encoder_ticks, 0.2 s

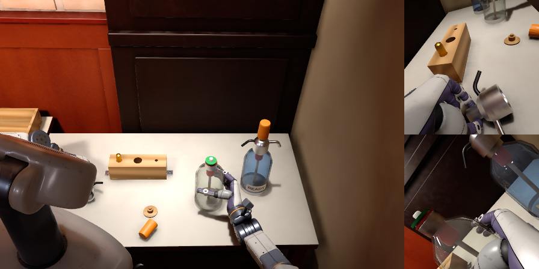R joints 53 39 -88 77 -128 -28 -79, 625 -61 872, 7 100 0, 100 -7 0, 91, tips 15 -7 124, 21 102 125, 4 96 125, -12 96 122, -28 106 101. L joints 70 73 -104 90 133 -35 -47, 473 342 779, -21 -27 -94, -79 61 0, 9, tips 15 -31 124, 16 -66 125, 7 -44 63, -10 -41 57, -22 -41 52. Torso joints 676. Base. Camera -170 -382 1884, 66 30 -69, 44 -90 4
2646,2497,1049,2923,594,1734,1151,91,15,-7,124,21,102,125,4,96,125,-12,96,122,-28,106,101,2847,2877,867,3077,3561,1652,1513,9,15,-31,124,16,-66,125,7,-44,63,-10,-41,57,-22,-41,52,676,0,0,2048

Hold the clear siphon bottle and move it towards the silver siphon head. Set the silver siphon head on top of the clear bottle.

2649,2503,1052,2935,597,1743,1150,76,15,20,127,20,88,128,4,86,125,-12,90,122,-28,106,101,2853,2881,867,3082,3555,1649,1521,0,16,-42,121,17,-55,122,7,-45,63,-11,-42,56,-21,-41,51,676,0,0,2048
